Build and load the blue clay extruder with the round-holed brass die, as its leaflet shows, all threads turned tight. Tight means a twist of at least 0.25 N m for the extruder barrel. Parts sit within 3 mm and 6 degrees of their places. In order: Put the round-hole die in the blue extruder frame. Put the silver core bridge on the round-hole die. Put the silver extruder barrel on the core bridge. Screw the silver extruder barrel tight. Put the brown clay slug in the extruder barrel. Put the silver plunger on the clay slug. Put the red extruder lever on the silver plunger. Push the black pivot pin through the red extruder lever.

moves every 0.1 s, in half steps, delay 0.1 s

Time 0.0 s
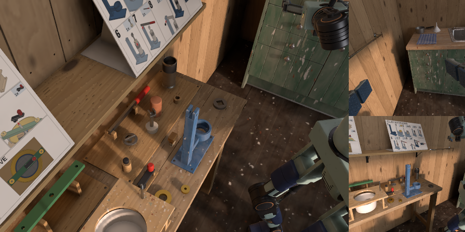C550 R608632473518529594598490485138e674575390

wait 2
R497502498499500504500
R489506495497500512500
R479510491497500519500
R473512487494502527500
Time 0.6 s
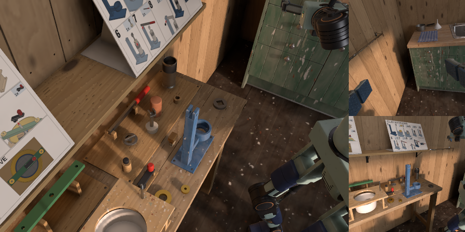C550 R607632472516531594599496485138e675575390

R465516484492502535500
R456518479491504544500
R449520472487504549500
R442522465484506554500
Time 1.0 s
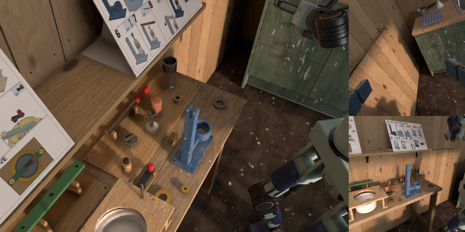C550 R597637467506542591594528481138e673574391

R436522459480508561500
R430522450476512566500
R424520441473514568500
R419518431466516571500
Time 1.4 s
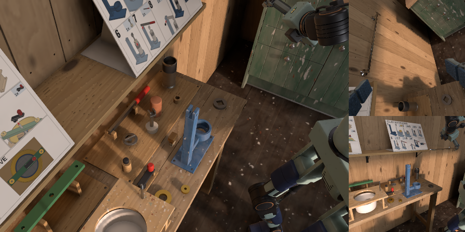C550 R582641456491555583569563465138e672574392

R415514421460518572500e500502514
R415510414456522572500e499500516
R415504404451524571500e498500513
R412498393445526569500e498500511
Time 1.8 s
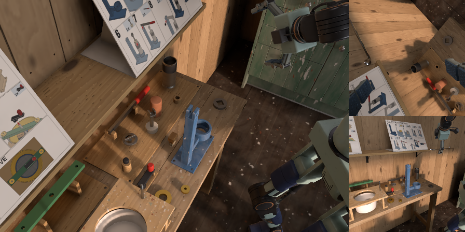C550 R564643438469568566522573435138e671574395

R390492369439524565500e472492506
R361490336434518557500e437482497
R354496322439508542500
R373510343460496522500
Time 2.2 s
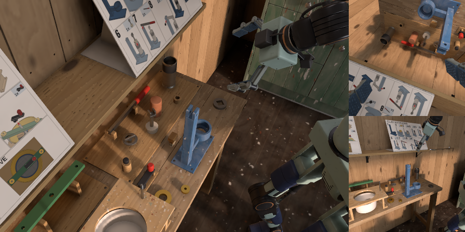C550 R537642405448576539486538409138e658570394

R394522367475488510500
R405532374480486506500
R416536376481486504500
R426538378482488502500
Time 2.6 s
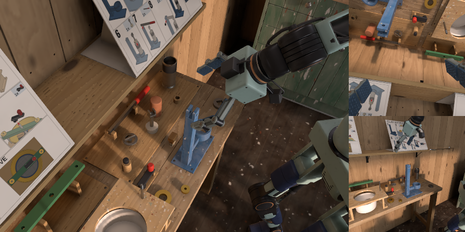C550 R516648376442578523491522403138e637569387

R438540386481490500500
R447542391483490501500
R456540402483490501500
R467536414486492500500
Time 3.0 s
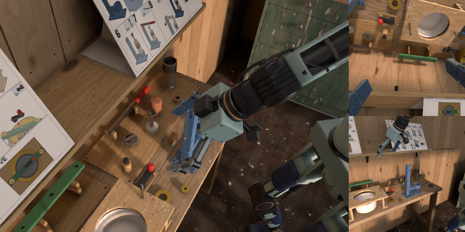C550 R505657353442581509497509400138e622571380

R473532428488494500500
R479528441491496499500
R484522454491496499500
R491514470
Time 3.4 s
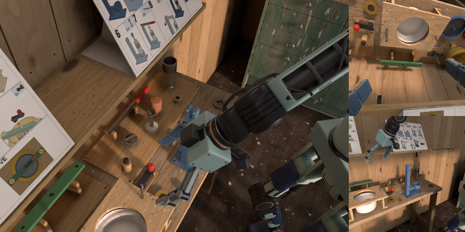C550 R500663339443582501500501400138e613574375

R495508485497498501500
R499504494
hold
hold
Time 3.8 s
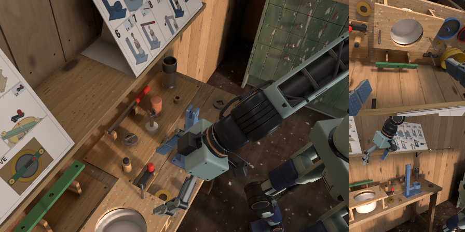C550 R499664337442582500500500400138e612574375

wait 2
B499498501
B497494503
B494490506
B492486508
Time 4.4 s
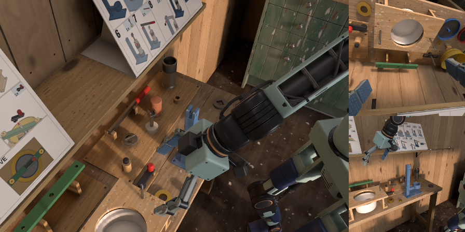C550 R500664338442582500501500400138e613574377

B490482510
B488478512
B486475514
B485472516
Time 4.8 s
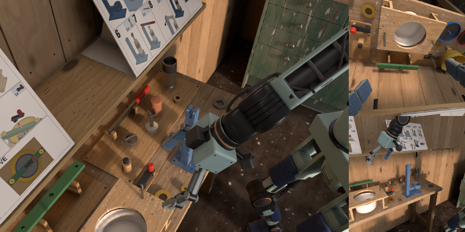C550 R505664342442582498504500400138e617574386

B484470518
B483468519
B481465520
B480463521
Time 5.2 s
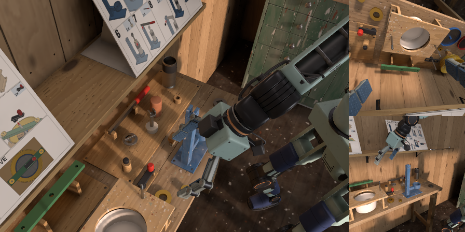C550 R512664349443582495510500400138e622574399

B479462521
B479462521
B479461522
B479461522
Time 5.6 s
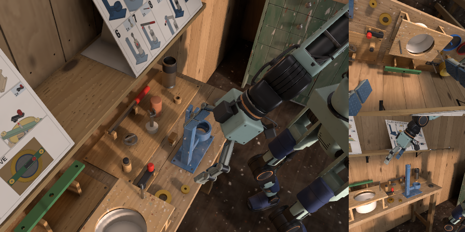C550 R520664359443582491516500401138e627574415

B479461522
B480463522
B481464521
B481466520
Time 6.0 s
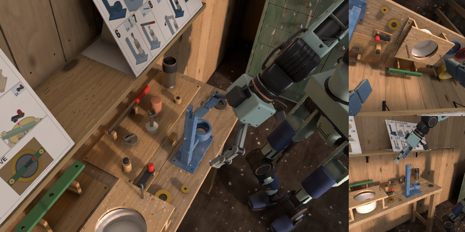C550 R528664368444582487523500403138e630574432

B482467519
B483469517
B485473515
B487476514
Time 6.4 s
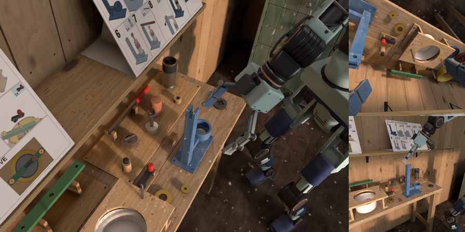C550 R534664376444582484527500404138e632574442

B489479512
B491482510
B492486508
B494491506
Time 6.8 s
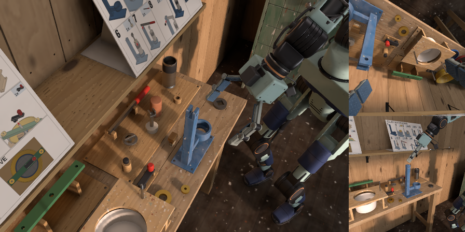C550 R537664382445582482531500405138e633574453

B497495503
hold
hold
hold
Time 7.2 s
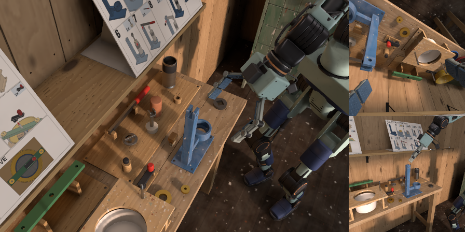C550 R538664383445582482532500405138e634574455

hold
hold
R500502500
R500508500e500508500
R500518500e500518500
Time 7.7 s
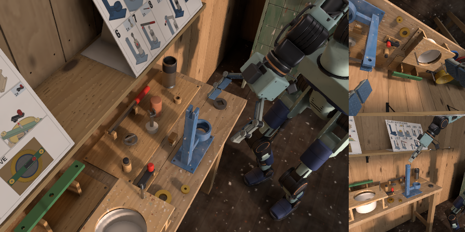C550 R538664383445582482532500405138e634575454

R500530500e500530500
R500540500e500538500
R500550500e498544499
R500550500e498544499
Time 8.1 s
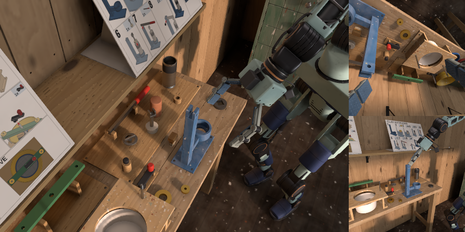C550 R538672383445582482532500405138e633583454

R500548500e499544497
R500542500e500542500
R500542500e500542500
R500542500e500542500
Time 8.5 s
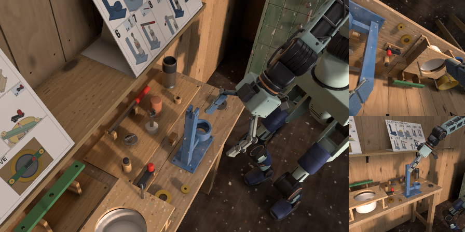C550 R538682383445582482532500405138e633592454

R500540500e500542500
R500540500e500542500
R500540500e500542500
R500542500e500542500
